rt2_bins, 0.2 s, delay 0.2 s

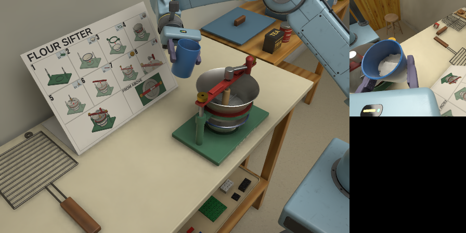R 568 174 1060, -71 61 -36, 56 79 24, 57. Camera 101 701 1509, 49 -55 -68, -75 -66 0

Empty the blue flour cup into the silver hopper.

0 126 129 130 140 119 133 71
